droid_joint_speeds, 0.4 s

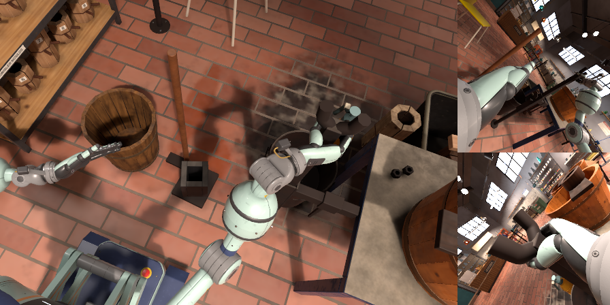R joints 85 24 -8 67 -14 -71 104, 743 -496 1055, 99 0 -11, 0 -100 -2, 29, tips 15 27 124, 20 76 125, 4 66 126, -13 74 121. L joints 98 64 -102 130 145 9 36, 468 46 800, -10 -100 0, -99 10 3, 28, tips 55 -104 75, 26 -140 101, 5 -154 102, -18 -145 97. Torso joints 13. Camera 291 -354 1719, 39 8 -92, 36 -93 7

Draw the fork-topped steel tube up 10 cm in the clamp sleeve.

[0.01, 0.00, 0.00, 0.01, 0.00, -0.01, -0.01, 0.97, 0.009, 0.058, -0.031, -0.001, -0.037, -0.010, 0.000, -0.017, -0.008, 0.002, -0.013, -0.003, 0.01, 0.00, -0.01, 0.01, 0.00, 0.00, 0.00, 0.70, 0.000, 0.000, 0.000, 0.000, 0.000, 0.000, 0.000, 0.000, 0.000, 0.000, 0.000, 0.000, 0.000]
